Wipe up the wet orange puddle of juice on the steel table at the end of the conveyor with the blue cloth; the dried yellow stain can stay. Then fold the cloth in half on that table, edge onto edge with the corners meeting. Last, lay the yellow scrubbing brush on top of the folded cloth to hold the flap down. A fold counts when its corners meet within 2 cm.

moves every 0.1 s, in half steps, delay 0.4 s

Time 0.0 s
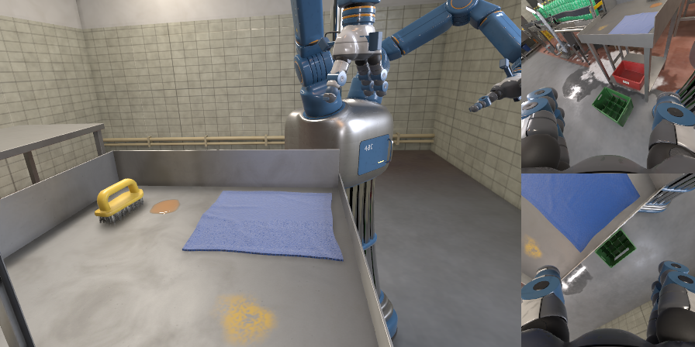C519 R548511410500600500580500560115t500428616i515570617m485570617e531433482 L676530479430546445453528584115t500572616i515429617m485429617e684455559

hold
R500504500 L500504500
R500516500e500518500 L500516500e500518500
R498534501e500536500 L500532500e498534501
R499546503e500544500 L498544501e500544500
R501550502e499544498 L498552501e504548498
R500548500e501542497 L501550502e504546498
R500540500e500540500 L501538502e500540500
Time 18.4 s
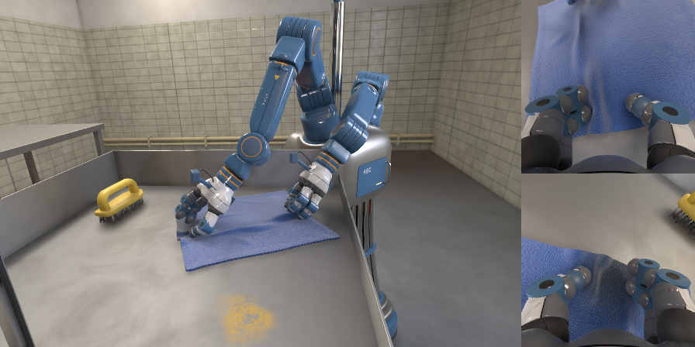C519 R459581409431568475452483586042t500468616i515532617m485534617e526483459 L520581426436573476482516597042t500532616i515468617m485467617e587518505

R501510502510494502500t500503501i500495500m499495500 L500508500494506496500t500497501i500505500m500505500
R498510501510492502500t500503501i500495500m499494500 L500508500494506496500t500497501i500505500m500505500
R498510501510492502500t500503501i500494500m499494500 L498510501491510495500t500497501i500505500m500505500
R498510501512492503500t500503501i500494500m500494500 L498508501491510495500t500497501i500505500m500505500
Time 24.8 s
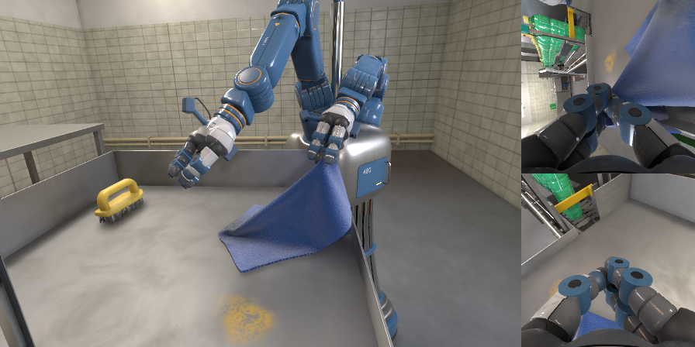C519 R467542379443559443441518579000t500493616i516505618m484504618e527468469 L531542398451554431508581558000t500504615i517495618m481490620e587506506

hold
hold
hold
hold
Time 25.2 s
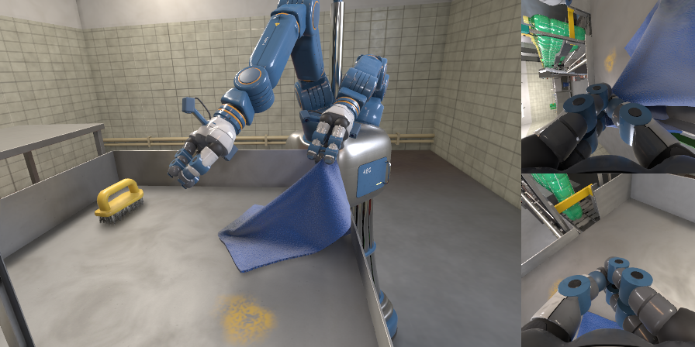C519 R467542379443559443441518579000t500493616i516505618m484504618e527468469 L531542398451554431508581558000t500504615i517495618m481490620e587506506

hold
hold
hold
hold
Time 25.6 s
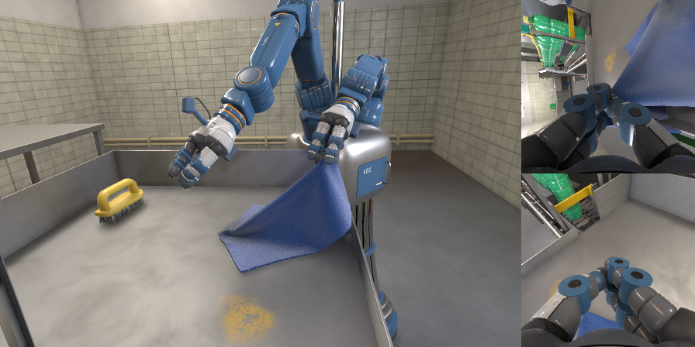C519 R467542379443559443441518579000t500493616i516505618m484505618e527468469 L531542398451554431508581558000t500504615i517495618m481490620e587506506

hold
hold
hold
hold
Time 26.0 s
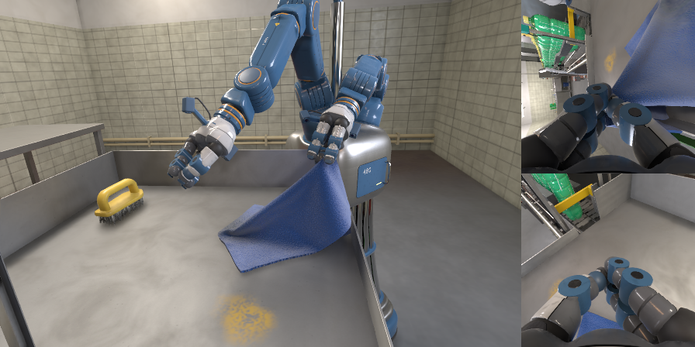C519 R467542379443559443441518579000t500493616i516505618m484505618e527468469 L531542398451554431508581558000t500504615i517495618m481490620e587506506

hold
hold
hold
hold
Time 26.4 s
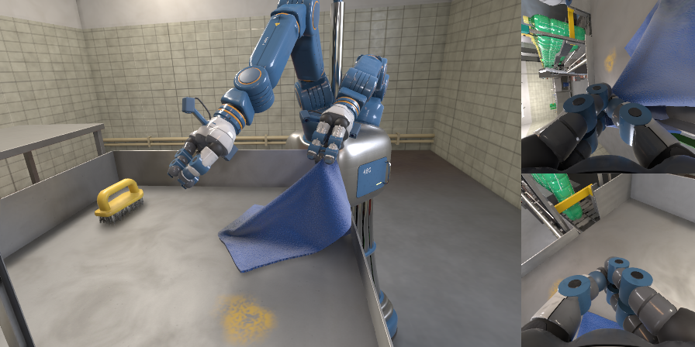C519 R467542379443559443441518579000t500493616i516505618m484505618e527468469 L531542398451554431508581558000t500504615i517495618m481490620e587506506

hold
hold
hold
hold
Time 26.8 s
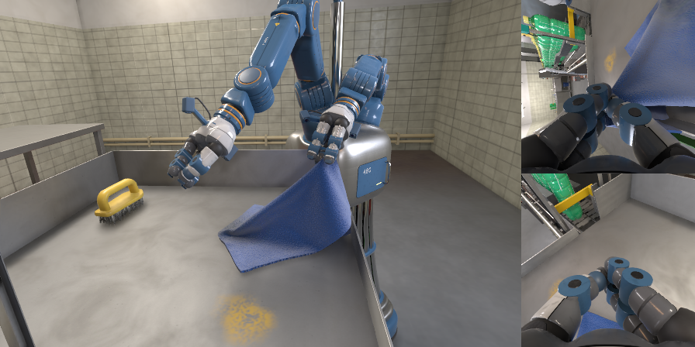C519 R467542379443559443441518579000t500493616i516505618m484505618e527468469 L531542398451554431508581558000t500504615i517495618m481490620e587506506

hold
hold
hold
hold
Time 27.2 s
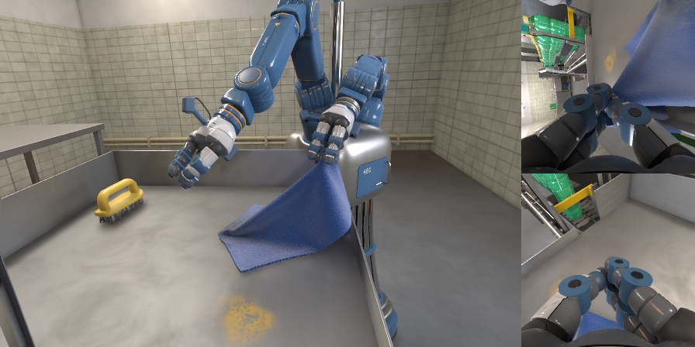C519 R467542379443559443441518579000t500493616i516505618m484505618e527468469 L531542398451554431508581558000t500504615i517495618m481490620e587506506

hold
hold
hold
hold
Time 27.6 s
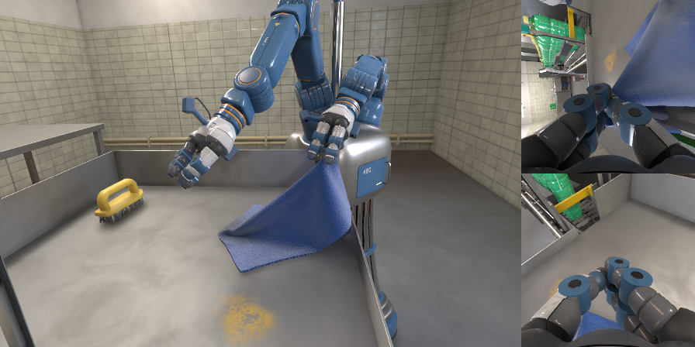C519 R467542379443559443441518579000t500493616i516505618m484505618e527468469 L531542398451554431508581558000t500504615i517495618m481490620e587506506

hold
hold
hold
hold
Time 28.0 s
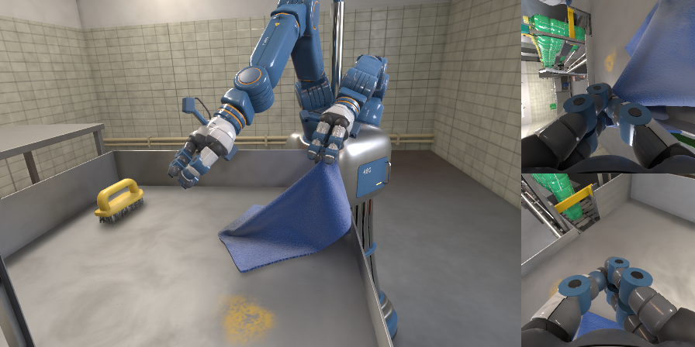C519 R467542379443559443441518579000t500493616i516505618m484505618e527468469 L531542398451554431508581558000t500504615i517495618m481490620e587506506

hold
hold
hold
hold
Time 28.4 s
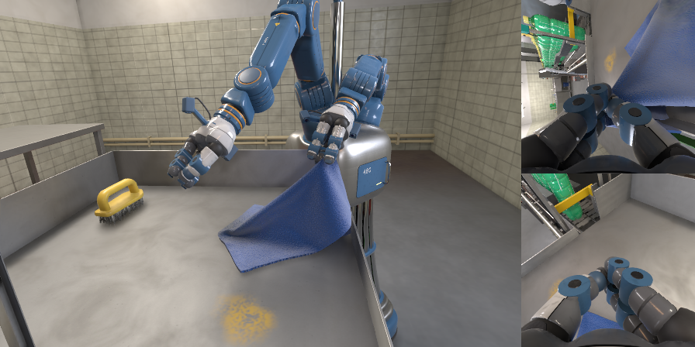C519 R467542379443559443441518579000t500493616i516505618m484505618e527468469 L531542398451554431508581558000t500504615i517495618m481490620e587506506

hold
hold
hold
hold
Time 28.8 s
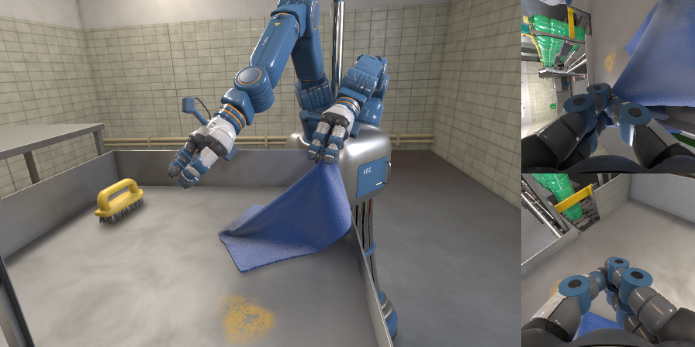C519 R467542379443559443441518579000t500493616i516505618m484505618e527468469 L531542398451554431508581558000t500504615i517495618m481490620e587506506

hold
hold
hold
hold
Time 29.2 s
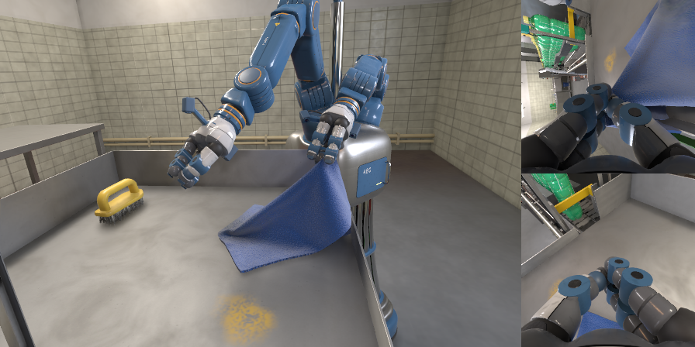C519 R467542379443559443441518579000t500493616i516505618m484505618e527468469 L531542398451554431508581558000t500504615i517495618m481490620e587506506

hold
hold
hold
hold
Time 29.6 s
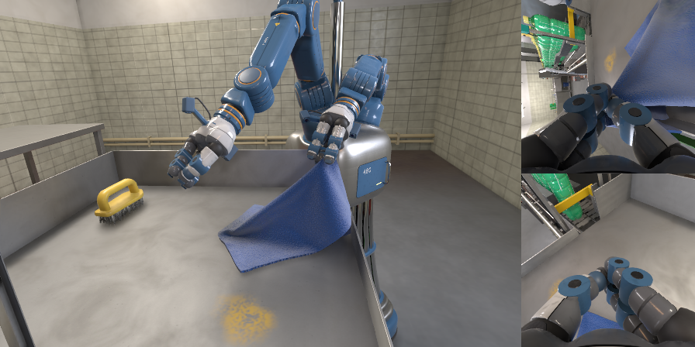C519 R467542379443559443441518579000t500493616i516505618m484505618e527468469 L531542398451554431508581558000t500504615i517495618m481490620e587506506

hold
hold
hold
hold
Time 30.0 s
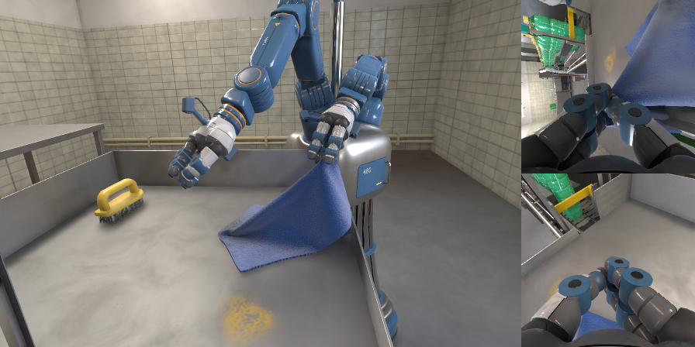C519 R467542379443559443441518579000t500493616i516505618m484505618e527468469 L531542398451554431508581558000t500504615i517495618m481490620e587506506

hold
hold
hold
hold
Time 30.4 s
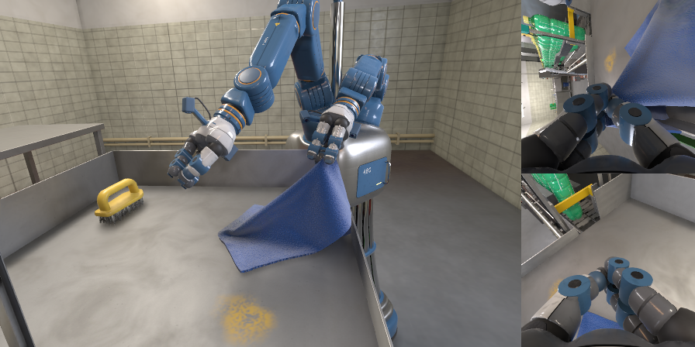C519 R467542379443559443441518579000t500493616i516505618m484505618e527468469 L531542398451554431508581558000t500504615i517495618m481490620e587506506

hold
hold
hold
hold
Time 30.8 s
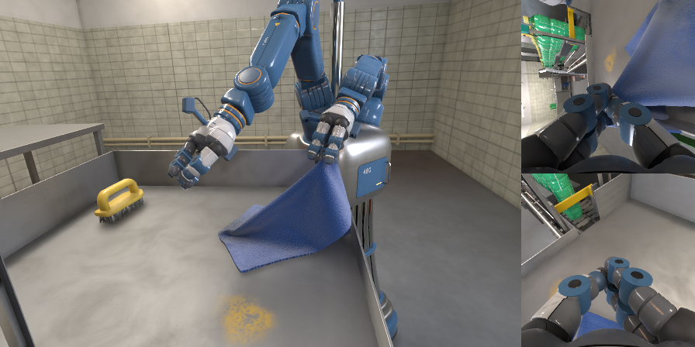C519 R467542379443559443441518579000t500493616i516505618m484505618e527468469 L531542398451554431508581558000t500504615i517495618m481490620e587506506

hold
hold
hold
hold
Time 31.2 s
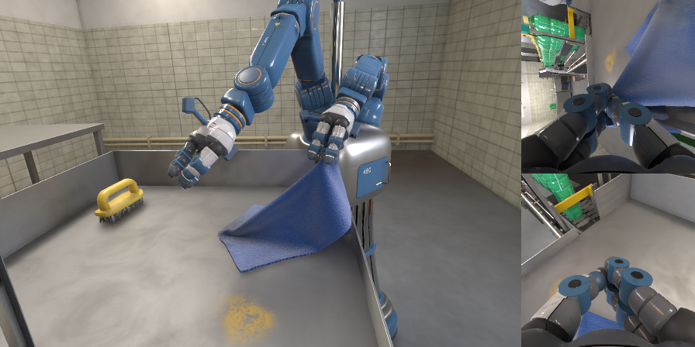C519 R467542379443559443441518579000t500493616i516505618m484505618e527468469 L531542398451554431508581558000t500504615i517495618m481490620e587506506

hold
hold
hold
hold
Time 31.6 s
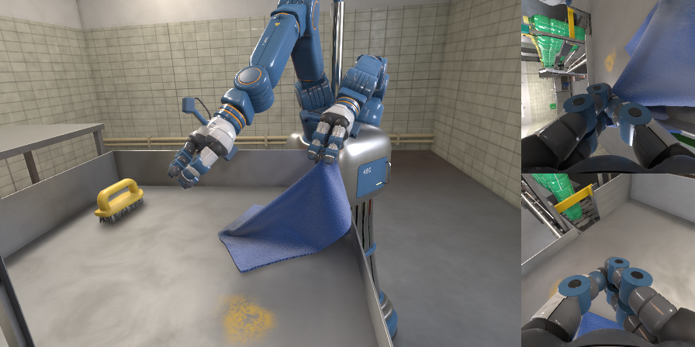C519 R467542379443559443441518579000t500493616i516505618m484505618e527468469 L531542398451554431508581558000t500504615i517495618m481490620e587506506

hold
hold
hold
hold
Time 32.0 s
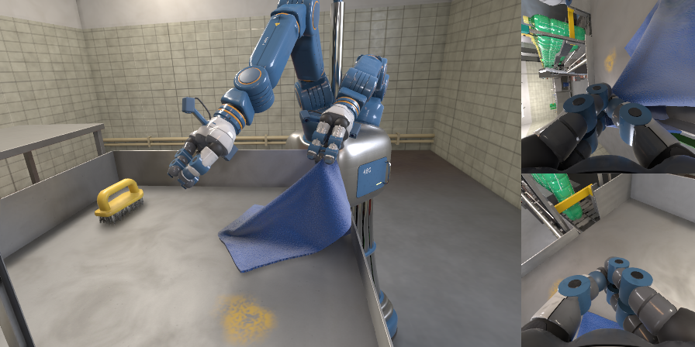C519 R467542379443559443441518579000t500493616i516505618m484505618e527468469 L531542398451554431508581558000t500504615i517495618m481490620e587506506

hold
hold
hold
hold
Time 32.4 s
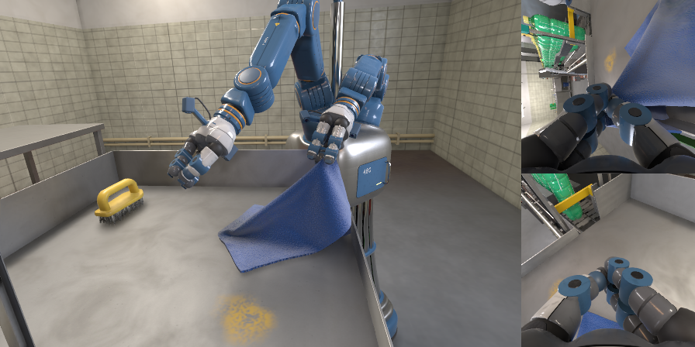C519 R467542379443559443441518579000t500493616i516505618m484505618e527468469 L531542398451554431508581558000t500504615i517495618m481490620e587506506

hold
hold
hold
hold
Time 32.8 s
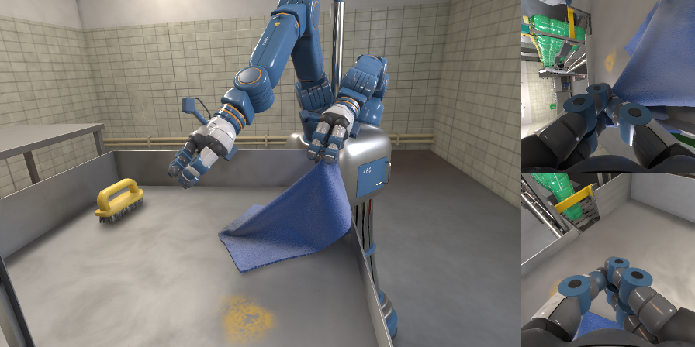C519 R467542379443559443441518579000t500493616i516505618m484505618e527468469 L531542398451554431508581558000t500504615i517495618m481490620e587506506

hold
hold
hold
R500500504491512485500t500497501i499503502m501503502
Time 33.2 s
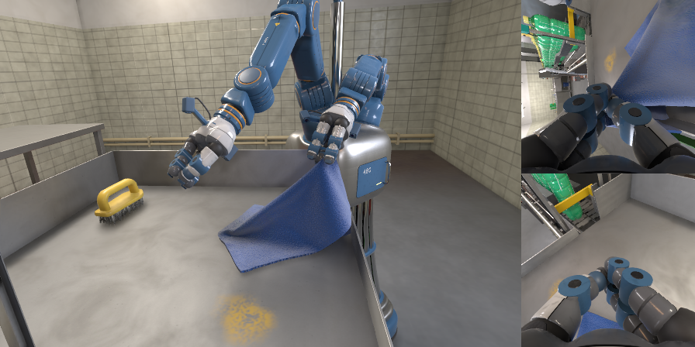C519 R467542379443559443441518579000t500493616i516505618m484505618e527468469 L531542398451554431508581558000t500504615i517495618m481490620e587506506

R502502508484524470500t500485503i499515504m501515504
R502504513482532462500t500472502i499529502m501528502
R501504517480536457500t500472500i499532498m501532498
R499506522478542453500t500480498
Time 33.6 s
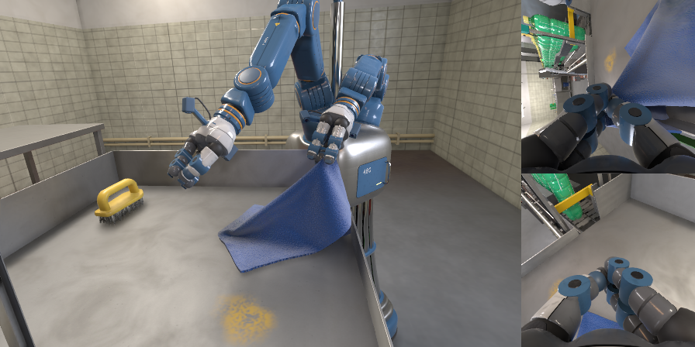C519 R467542379443560444442520579000t500493616i516505618m484505618e527468469 L531542398451554431508581558000t500504615i517495618m481490620e587506506

R501508526479548450500t500487498
R503510530477554447500
R504512531479558446500
R505514535481562445500
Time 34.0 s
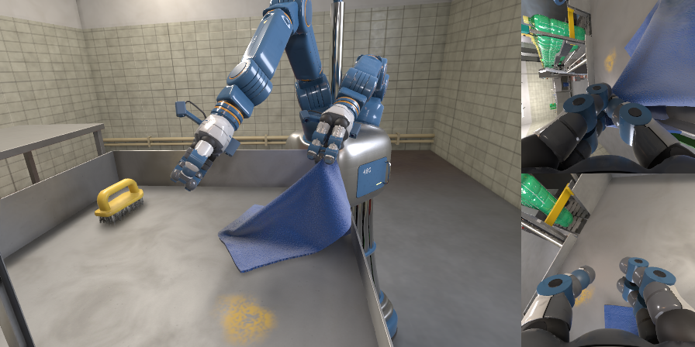C519 R467543382448568448474546585036t500469618i515527620m485527620e523467472 L531542398451554431508581558000t500504615i517495618m481490620e587507506

R507516534481568445500
R511520532483572446500
R513522532486576447500
R514524529490580450500
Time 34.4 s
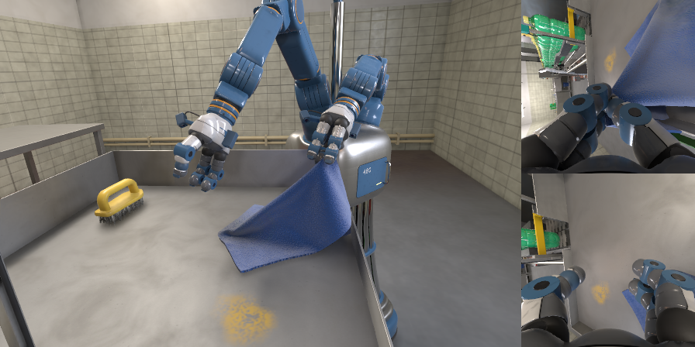C519 R468545389458579456531559575056t500460616i515538617m485539617e518466476 L531542398451554431508581558000t500504615i517495618m481490620e587507506

R514526524490580451500
R517528521494582454500
R517530518497584457500
R522530514501584460500
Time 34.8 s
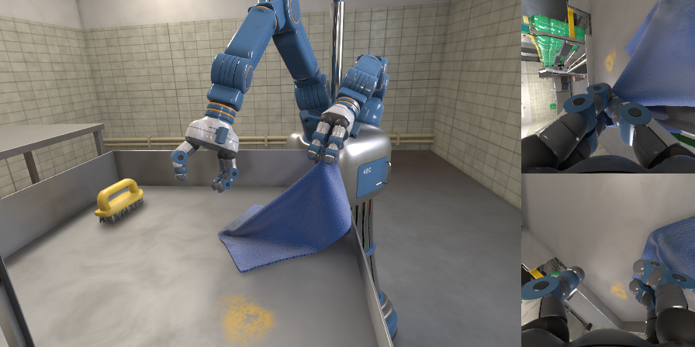C519 R470550396470589466585541533057t500459616i515539617m485539617e515465477 L531542398451554431508581558000t500504615i517495618m481490620e587507506

R520530510505582464500
R521530508507580468500
R520528506509578472500 L500500500
R518524505510574475500
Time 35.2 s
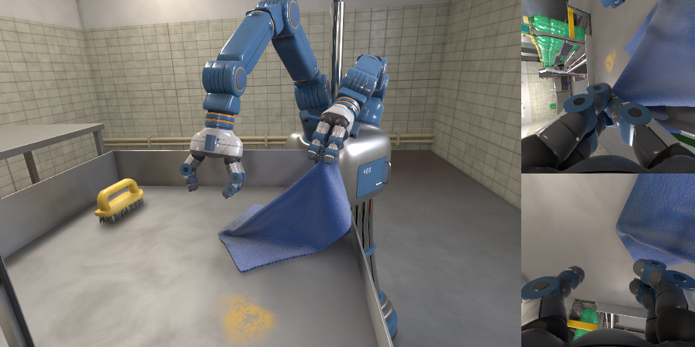C519 R474556400484596477595509471057t500459616i515539617m485539617e515468475 L531542398451554431508581558000t500504615i517495618m481490620e587506506

R514520502511570477500
R512516501513566481500
R508514503513560485500
R508510503512552488500
